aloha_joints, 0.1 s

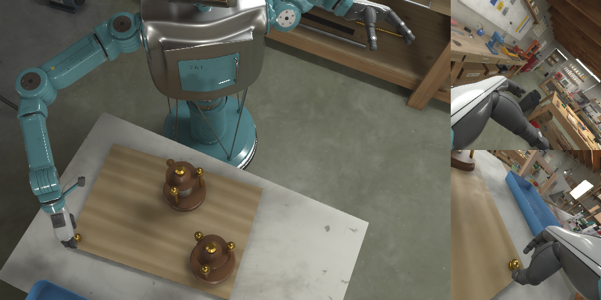R joints 91 68 -87 76 83 -48 8, 605 -478 54, 0 0 -100, 100 4 0, 26, tips 15 18 124, 15 75 125, 7 44 74. L joints 39 133 19 134 -102 93 3, 382 423 499, 96 22 -15, 25 -94 23, 96, tips 15 12 123, 21 -106 124, 4 -106 125. Torso joints 250. Camera 1025 -99 1437, -41 7 -91, 16 99 0
[0.674, 2.319, 0.334, 2.345, -1.782, 1.625, 0.051, 1.00, 0.015, 0.012, 0.123, 0.021, -0.106, 0.124, 0.004, -0.106, 0.125, 1.595, 1.179, -1.519, 1.326, 1.443, -0.829, 0.147, 0.27, 0.015, 0.018, 0.124, 0.015, 0.075, 0.125, 0.007, 0.044, 0.074, 0.250]

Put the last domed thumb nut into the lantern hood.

[0.674, 2.319, 0.334, 2.345, -1.782, 1.625, 0.051, 1.00, 0.015, 0.012, 0.123, 0.021, -0.106, 0.124, 0.004, -0.106, 0.125, 1.542, 1.162, -1.505, 1.269, 1.537, -0.783, -0.012, 0.20, 0.015, 0.023, 0.124, 0.015, 0.070, 0.125, 0.006, 0.043, 0.074, 0.250]
